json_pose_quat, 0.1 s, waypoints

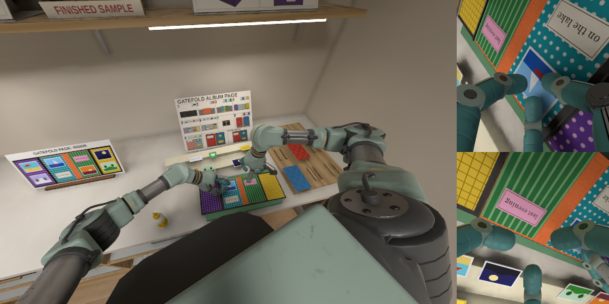R 383 -310 88, 3 10 -99, 26 96 10, 36, tips 0 -26 132, 22 13 133, -23 13 133. L 414 -199 37, -21 -71 -67, -73 57 -37, 16, tips 0 18 148, 13 -7 147, -13 -7 147. Base. Head -29 49. Camera 93 -41 685, 58 -31 -75, -48 -88 0
{"right": {"position": [0.383, -0.310, 0.088], "rotation": [0.008, 0.133, 0.990, 0.052], "gripper": 0.036, "thumb": [0.000, -0.026, 0.132], "index": [0.022, 0.013, 0.133], "middle": [-0.023, 0.013, 0.133]}, "left": {"position": [0.414, -0.199, 0.037], "rotation": [0.252, 0.337, -0.848, 0.321], "gripper": 0.016, "thumb": [0.000, 0.018, 0.148], "index": [0.013, -0.007, 0.147], "middle": [-0.013, -0.007, 0.147]}, "base": [0.000, 0.000, 0.000], "head": [-0.498, 0.850]}

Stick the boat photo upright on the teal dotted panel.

{"right": {"position": [0.377, -0.329, 0.097], "rotation": [0.004, 0.137, 0.989, 0.052], "index": [0.023, 0.013, 0.132], "middle": [-0.022, 0.013, 0.133]}, "left": {"position": [0.415, -0.197, 0.030], "rotation": [0.250, 0.337, -0.849, 0.321], "gripper": 0.015, "thumb": [0.000, 0.016, 0.147], "index": [0.014, -0.007, 0.146]}, "head": [-0.494, 0.849]}
